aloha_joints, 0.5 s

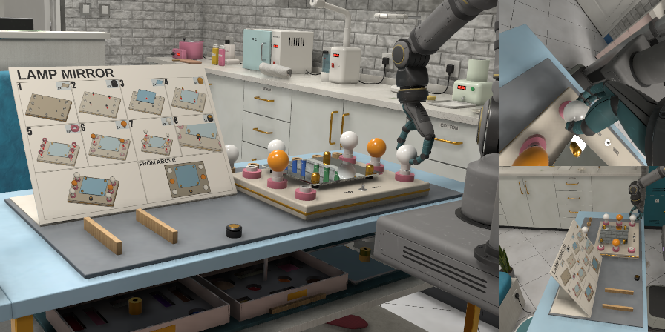R joints 55 7 41 121 -9 63 167, 368 -102 943, 45 3 -89, -89 -6 -45, 34, tips 14 14 105, 21 61 105, 5 61 105. Torso joints 538. Base. Camera -549 951 1234, 80 -55 -24, -56 -83 4
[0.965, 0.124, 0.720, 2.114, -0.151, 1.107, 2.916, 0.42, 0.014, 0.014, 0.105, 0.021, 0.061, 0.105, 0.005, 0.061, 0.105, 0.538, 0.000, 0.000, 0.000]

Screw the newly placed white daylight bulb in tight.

[0.989, 0.084, 0.731, 2.152, -0.230, 1.041, 2.321, 0.50, 0.014, 0.011, 0.105, 0.021, 0.063, 0.105, 0.005, 0.064, 0.106, 0.538, 0.000, 0.000, 0.000]
